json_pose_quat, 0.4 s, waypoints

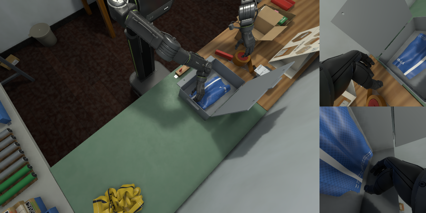R 573 -99 46, -15 -52 -84, 93 -36 6, 38, tips 12 14 104, 18 64 105, 3 64 105, -10 65 102, -23 67 92. L 589 211 244, 0 0 -100, -98 21 0, 50, tips 13 -8 105, 17 -70 105, 4 -71 105, -11 -71 102, -24 -73 91. Base. Camera 724 -534 951, -26 23 -94, 67 74 -1
{"right": {"position": [0.573, -0.099, 0.046], "rotation": [0.183, 0.794, 0.537, -0.218], "gripper": 0.038, "thumb": [0.012, 0.014, 0.104], "index": [0.018, 0.064, 0.105], "middle": [0.003, 0.064, 0.105], "ring": [-0.010, 0.065, 0.102], "little": [-0.023, 0.067, 0.092]}, "left": {"position": [0.589, 0.211, 0.244], "rotation": [0.001, -0.627, 0.779, 0.001], "gripper": 0.050, "thumb": [0.013, -0.008, 0.105], "index": [0.017, -0.070, 0.105], "middle": [0.004, -0.071, 0.105], "ring": [-0.011, -0.071, 0.102], "little": [-0.024, -0.073, 0.091]}, "base": [0.000, 0.000, 0.000]}

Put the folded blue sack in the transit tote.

{"right": {"position": [0.567, -0.104, 0.016], "rotation": [0.179, 0.807, 0.517, -0.222], "thumb": [0.012, 0.015, 0.104], "index": [0.018, 0.064, 0.106], "middle": [0.003, 0.064, 0.106], "ring": [-0.010, 0.066, 0.102], "little": [-0.023, 0.066, 0.092]}, "left": {"rotation": [0.001, -0.627, 0.779, 0.002], "index": [0.017, -0.071, 0.105], "ring": [-0.011, -0.070, 0.102]}}
